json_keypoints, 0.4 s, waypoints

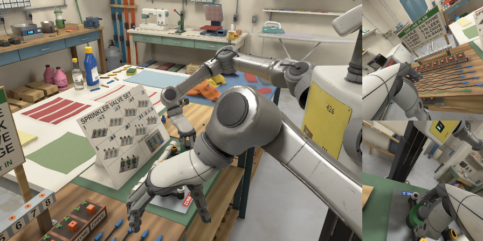R 492 -325 901, -1 -1 -100, -54 84 0, 50, tips 13 17 134, 26 83 135, 6 83 135, -11 46 60. L 560 333 1179, 0 0 -100, -100 0 0, 104, tips 9 10 133, 25 -112 135, 7 -113 135, -11 -113 131. Base. Camera 560 716 1567, -4 -89 -46, -100 4 1
{"right": {"points": [492.2, -324.3, 1021.0, 510.3, -354.6, 901.2, 472.9, -295.9, 900.9], "thumb": [13.1, 17.4, 134.0], "index": [26.2, 83.2, 135.5], "middle": [6.4, 83.2, 135.4], "ring": [-10.7, 46.3, 60.2]}, "left": {"points": [560.2, 332.9, 1299.0, 498.1, 333.0, 1179.1, 621.8, 333.0, 1178.9], "thumb": [8.8, 9.9, 133.1], "index": [24.9, -112.5, 134.8], "middle": [6.5, -112.6, 135.3], "ring": [-11.3, -113.2, 131.3]}, "base": [0.0, 0.0, 0.000]}

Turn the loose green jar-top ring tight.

{"right": {"points": [489.7, -326.3, 1022.1, 495.4, -352.2, 901.9, 484.6, -298.5, 902.3], "thumb": [15.2, 49.6, 125.9], "index": [24.7, 67.2, 132.4], "middle": [6.3, 68.0, 131.3], "ring": [-10.6, 45.9, 60.3]}, "left": {"points": [560.2, 333.3, 1298.8, 498.2, 333.3, 1178.9, 621.9, 333.4, 1178.8]}}
